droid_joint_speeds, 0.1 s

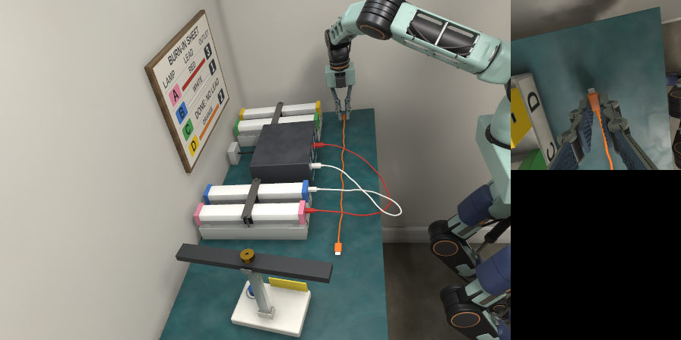R joints 9 59 -53 85 51 62 15, 465 -372 826, 1 0 -100, -100 -4 -1, 12. Torso joints 309. Base. Camera 391 916 1566, 27 -77 -58, -96 -18 -21

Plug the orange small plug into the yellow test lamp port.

[-0.04, -0.29, -0.19, -0.19, -0.34, 0.40, -0.49, 1.00, -0.006, 0.000, 0.000, 0.00]
